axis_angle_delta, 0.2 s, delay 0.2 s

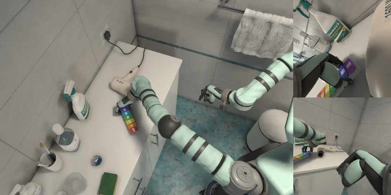R 471 162 176, 18 54 -82, 98 -3 20, 0, tips 18 37 68, 15 40 104, 5 37 63. L 650 485 18, -8 8 -99, -2 -100 -8, 34, tips 13 -14 105, 17 -61 105, 3 -61 105. Camera 29 556 1195, 47 -15 -87, -40 -91 -6

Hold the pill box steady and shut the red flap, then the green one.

right position: 0.0 0.0 0.0; thumb: 0.0 0.1 0.0; index: 0.0 0.0 0.1; middle: 0.0 0.0 0.0
left position: 0.0 0.0 0.0; rotation: -0.15 0.99 0.01 0.6; gripper: 3.9; thumb: 0.0 0.3 0.0; index: 0.0 -0.3 0.0; middle: 0.0 -0.3 0.0
